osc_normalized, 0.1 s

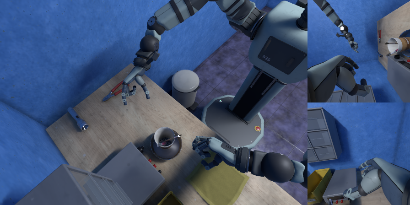R 674 -253 323, 41 72 -56, 89 -46 6, 49, tips 13 -2 104, 12 81 105, 6 37 62, -8 34 55. L 674 26 318, 71 -36 -61, 22 93 -29, 21, tips 13 -16 91, 13 -63 92, 6 -37 62, -8 -34 55. Camera 810 54 896, -26 -39 -88, -72 69 -9

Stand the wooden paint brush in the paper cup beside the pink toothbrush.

done
